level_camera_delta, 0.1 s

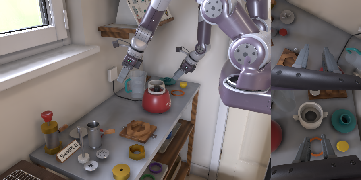R 223 465 1206, -49 80 34, 35 -18 92, 30. L -65 371 951, -44 89 10, 21 -1 98, 36. Base. Camera 575, -1 41 91, 100 2 0

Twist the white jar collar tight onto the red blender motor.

R473500531493529491500 L449489469499496499500 B500500500
